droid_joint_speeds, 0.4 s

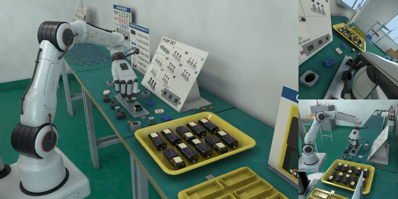R joints -27 25 85 -65 120 95, 556 134 36, -3 2 -100, -28 -96 -1, 16, tips 24 40 154, 25 92 156, 9 64 90, -14 59 80, -31 59 72. Torso joints 308. Base. Camera -145 -846 585, 59 69 -42, 76 -65 -2

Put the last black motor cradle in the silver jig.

[0.13, 0.31, -0.45, -0.31, 0.73, -0.93, 0.99, 0.000, 0.000, 0.000, 0.000, 0.000, 0.000, 0.000, -0.001, -0.002, 0.001, 0.004, -0.002, 0.000, 0.000, 0.000, 0.000, 0.000, 0.000, 0.000]
